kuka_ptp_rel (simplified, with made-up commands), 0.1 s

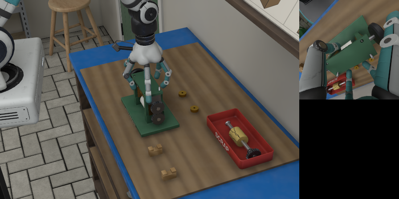R joints -28 33 117 0 30 15, 467 217 135, -1 0 -100, 98 22 -1, 80, tips 0 -48 147, 112 -36 130, 28 39 146, -28 39 146, -112 -37 130. Torso joints 780. Base. Camera 362 -1067 986, 7 81 -58, 99 -12 -6

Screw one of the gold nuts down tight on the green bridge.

PTP_REL {A1 0.07, A2 -1.00, A3 0.26, A4 0.00, A5 0.74, A6 -0.06}
GRIP(80.7)
